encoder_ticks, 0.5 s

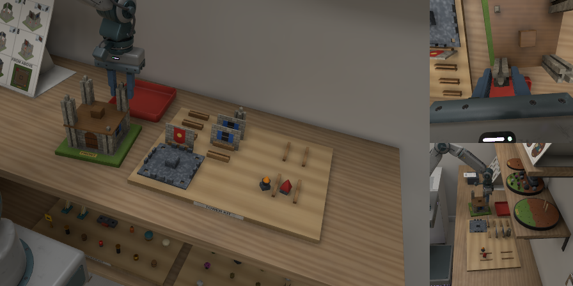R joints -28 32 -32 100 20 54 -22, 572 34 137, 0 -1 -100, -18 98 -1, 33. Torso joints 533. Camera -165 -442 685, 75 22 -63, 35 -93 9
1731,2414,1682,3183,2274,2662,1794,33,533

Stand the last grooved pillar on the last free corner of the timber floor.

1725,2385,1672,3159,2252,2711,1810,33,533
